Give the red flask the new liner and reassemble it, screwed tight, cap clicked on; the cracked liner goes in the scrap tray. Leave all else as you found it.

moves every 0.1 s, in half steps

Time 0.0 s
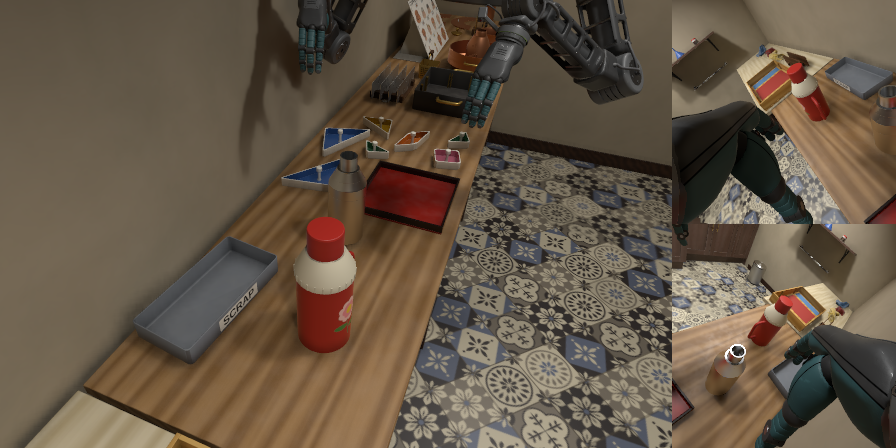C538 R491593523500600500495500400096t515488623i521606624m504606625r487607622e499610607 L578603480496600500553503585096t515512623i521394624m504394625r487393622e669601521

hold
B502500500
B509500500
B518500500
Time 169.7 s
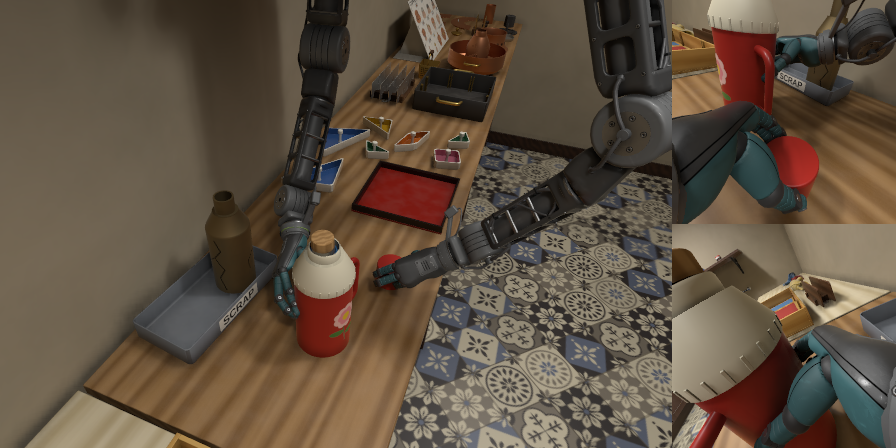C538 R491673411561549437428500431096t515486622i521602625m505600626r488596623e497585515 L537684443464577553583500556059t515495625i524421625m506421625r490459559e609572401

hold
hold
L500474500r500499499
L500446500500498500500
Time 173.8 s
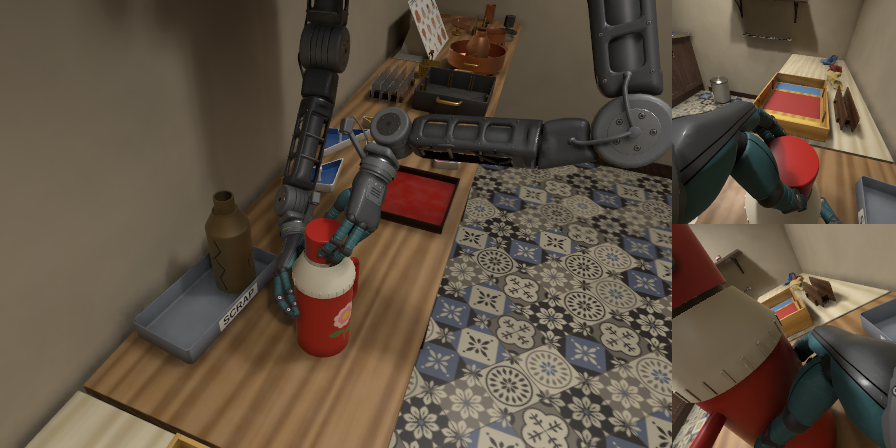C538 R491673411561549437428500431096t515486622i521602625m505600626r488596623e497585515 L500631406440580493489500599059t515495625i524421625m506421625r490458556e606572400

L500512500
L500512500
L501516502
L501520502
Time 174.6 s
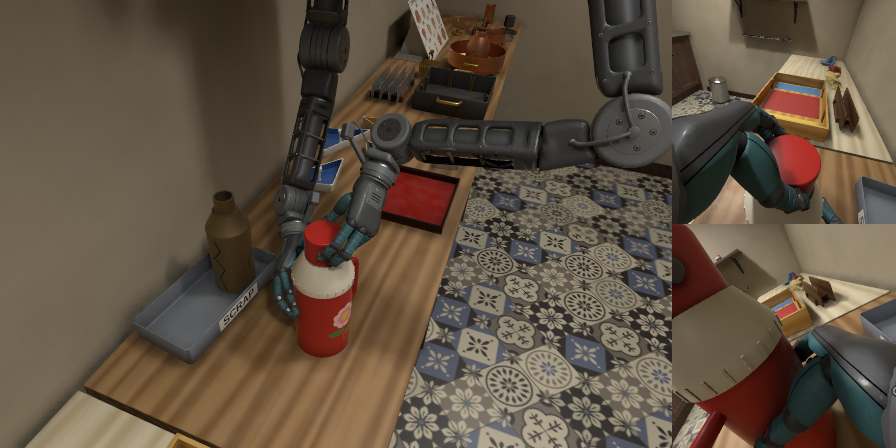C538 R490673411561549437428500431096t515486622i521602625m504600626r488596623e497584515 L500633406439579493489500599059t518496625i525422625m507422624r490458556e606573401

hold
R501500502 L501500504501500498500
L499498504i497522496r500499500
hold
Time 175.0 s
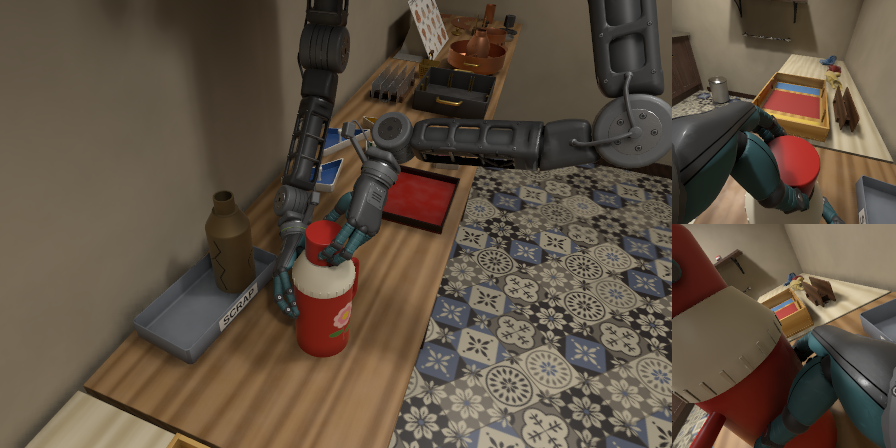C538 R490673411561549437428500431096t516486622i521602625m505600626r488596623e497585515 L500633406439579493489500599059t518496625i524422625m507422624r490457556e606573400

hold
hold
hold
L501498502501500498500
L501494502
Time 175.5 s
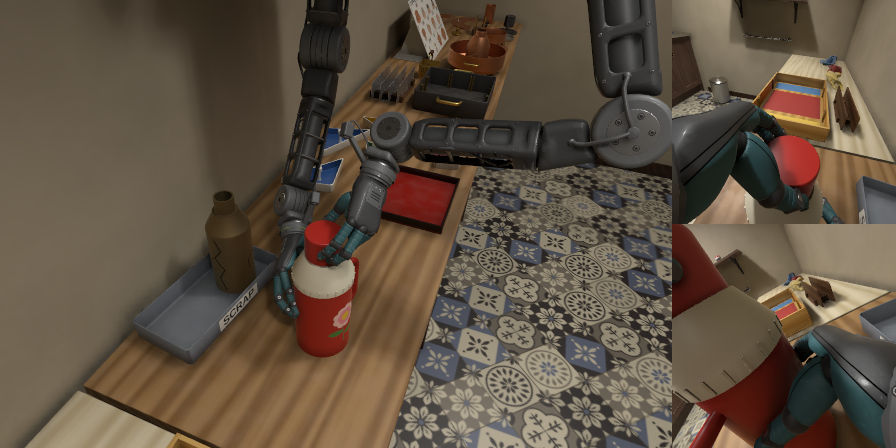C538 R490673411561549437428500431096t516486622i521602625m505600626r488596623e497585515 L500633406440580493489500599059t517496625i524421625m507422624r490457556e606573401

L498492501
hold
L500494500501500502500t504453490i497524495
hold
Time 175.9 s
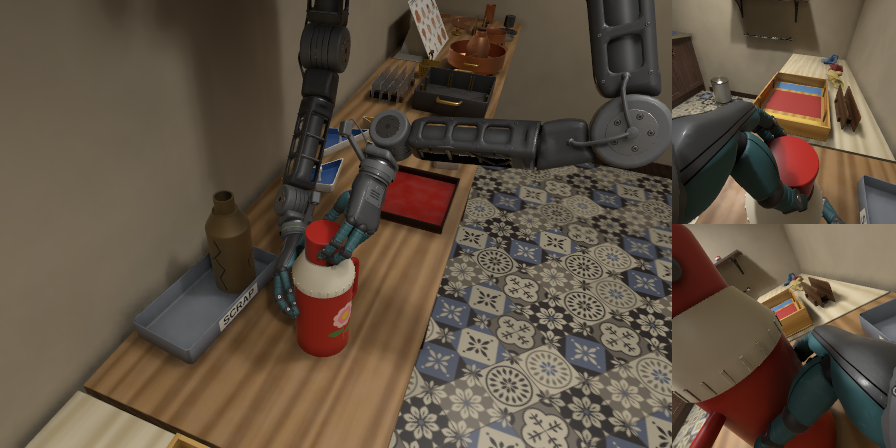C538 R490673411560549437428500431096t515486622i521602625m505600626r488596623e497585515 L500632406440580493488500599059t516496625i524421625m506421625r490457556e606573401

hold
L500500500500500500500
Ri498465503r501495500
hold
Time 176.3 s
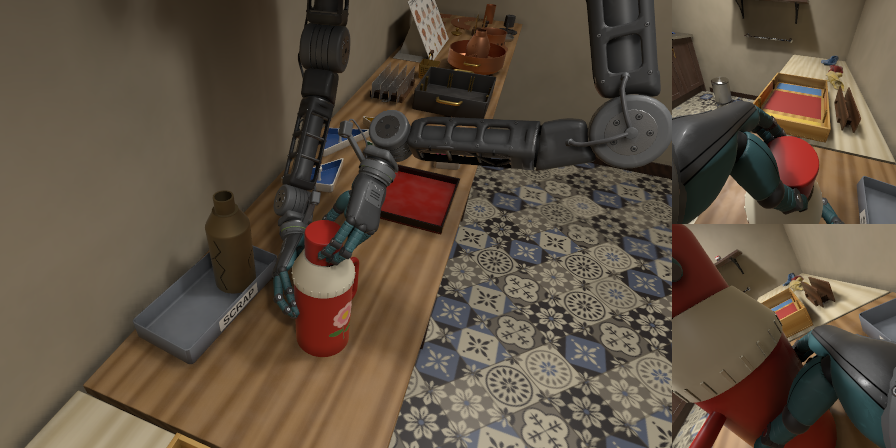C538 R490673411561549437428500431096t515486622i521602625m504600626r488596623e497585515 L500632406440580492488501599059t516496625i523421625m506421625r490457556e606573401

hold
L500500500500500500500t506453490m499522493
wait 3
Rt499546502i499467503m500480499r500494501 Lt505455491i498523495m500520494
Rt499521504i500485503m500490500r500497500 L500496500502496499500t502477499i499511499m500510498
Rt500499500i500501500m500501500r500501500 L500494500502494501500t500501500i500499500m500500501
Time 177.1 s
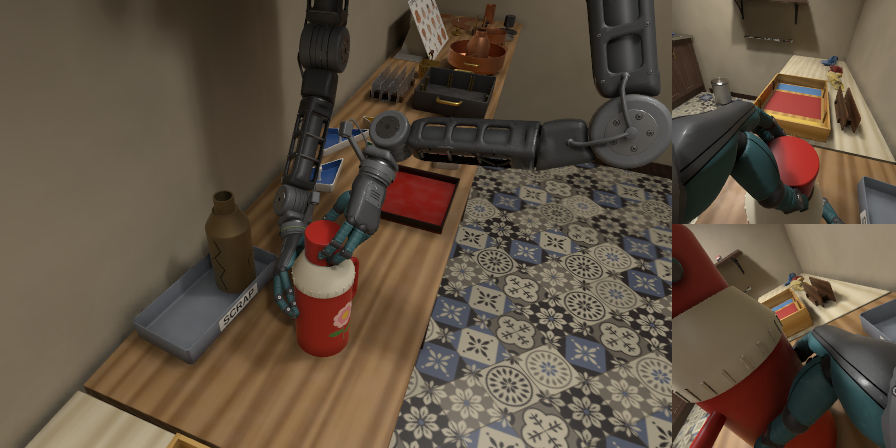C538 R490673411561549437428500431096t515486622i521603625m504600626r488596623e497585515 L500632406441580492488501599060t517496625i523421626m506421625r490457556e606573401

Rt500498499i500502499m500502500r500503500 L500494500502494501500t500502500i500498500m500498500
R497498503t500498499i500504499m500505500r500505500 L500496500t501504500i500496500m500496500
R484488517t500494497i500511494m500512495r500515496 Lt501509500i500484500m500484500r500501503
R468478534t500487492i500517489m500516491r500519492 L504498501t500515498i500476499m500476500r500501505
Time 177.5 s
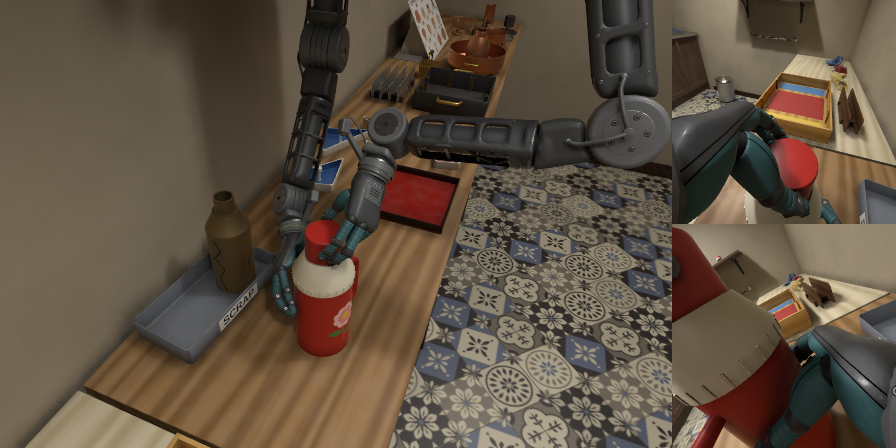C538 R489671412561549437428500431096t515481620i521608623m504606625r488603622e496585517 L500632406440580491485500599073t516503625i523414626m506415625r490457557e605574402

R456466552t500490493i500513491m500515491 L518478505t499510498i500482499r500501505
R454456558r500511493 L535454507t499503499m501491499r500501505
R467452561t499500499i500502499 L550434509r500501504
R484456561t500501500 L557424511r500501504
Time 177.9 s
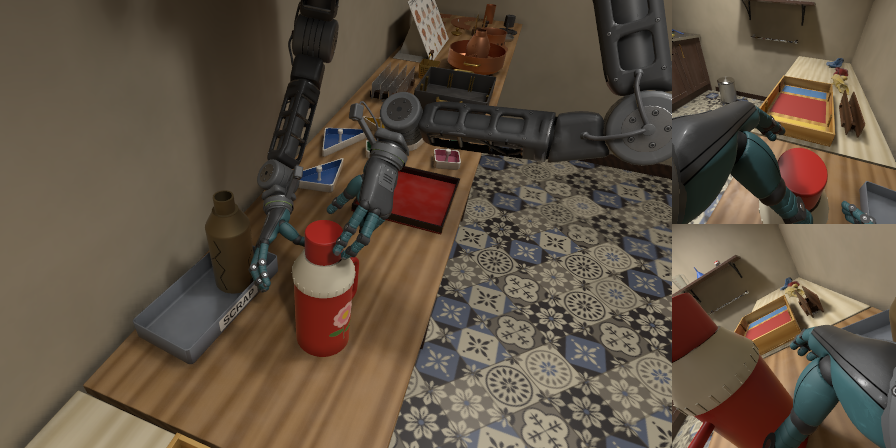C538 R481663424561549437428500430096t515472614i521621614m504621616r488621613e490585537 L506623407440580491485500599096t515511623i524396625m506396625r490459563e612570400

R497472551t500501500e485488566 L556422514
R499488535e494492539 L550430515
R500498516e502498516 L537456515
Re504500505 L526482511
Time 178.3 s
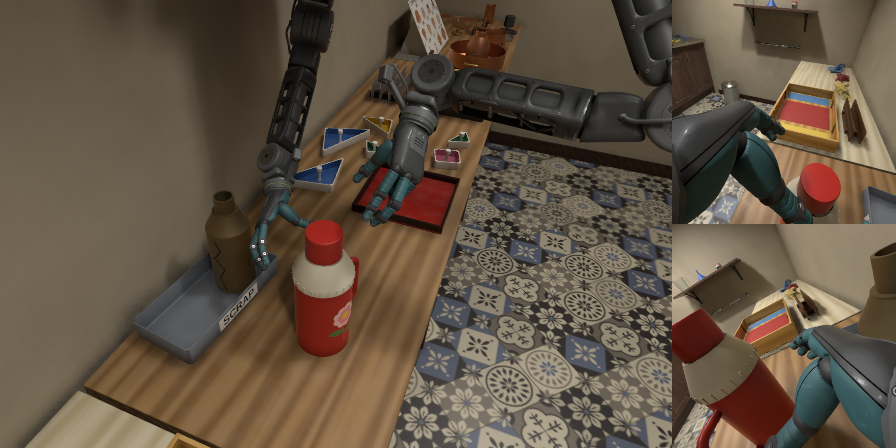C538 R480659432561549437428500430096t515473614i521621614m504621616r488622612e488583547 L517609410440580491485500599096t515511623i524396625m506396625r490459566e620564397

R500500500 L510494507
hold
hold
hold
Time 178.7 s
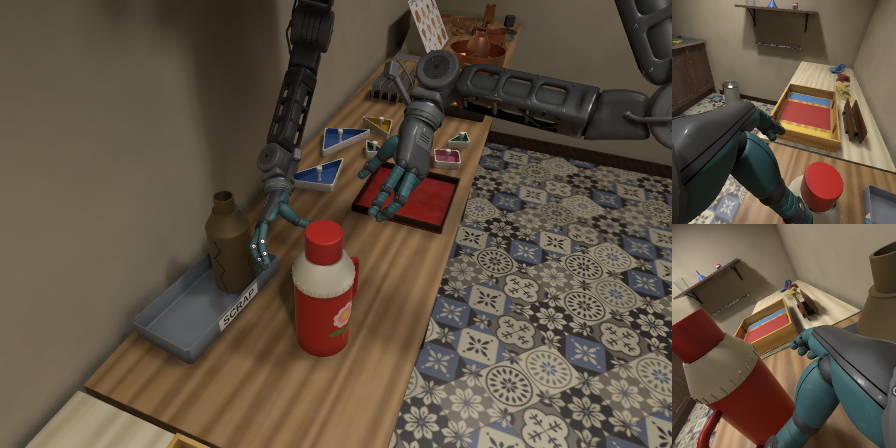C538 R480659432561549437428500430096t515473614i521621614m504621616r488622612e489583547 L518608411440580491485500599096t515511623i524396625m506396625r490459566e621564397

hold
hold
hold
hold
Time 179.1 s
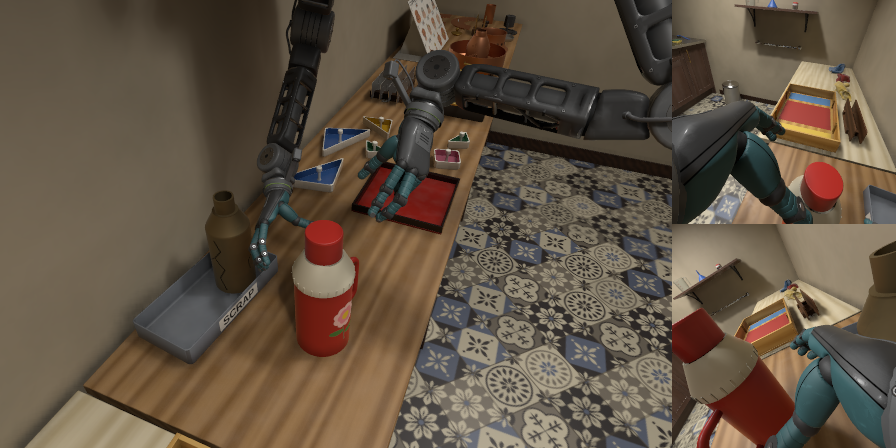C538 R480659432561549437428500430096t515473614i521621614m504621616r488622612e489583547 L518608411440580491485500599096t515511623i524396625m506396625r490459566e621564397

hold
hold
hold
hold
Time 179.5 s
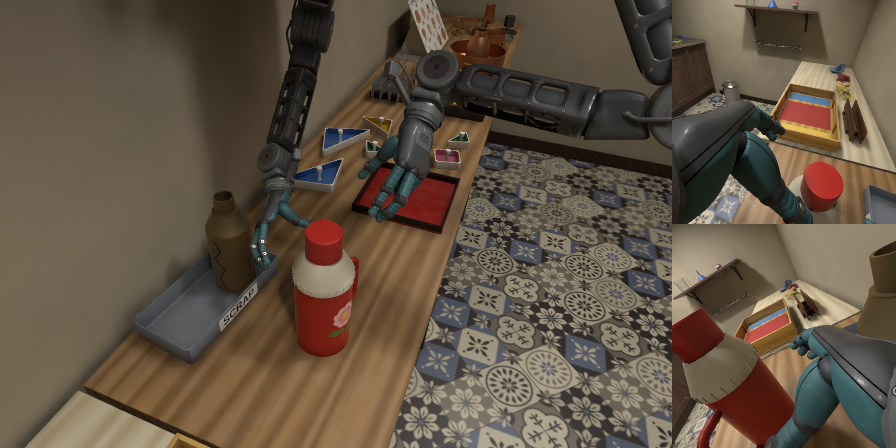C538 R480659432561549437428500430096t515473614i521621614m504621616r488622612e489583547 L518608411440580491485500599096t515511623i524396625m506396625r490459566e621564397

done
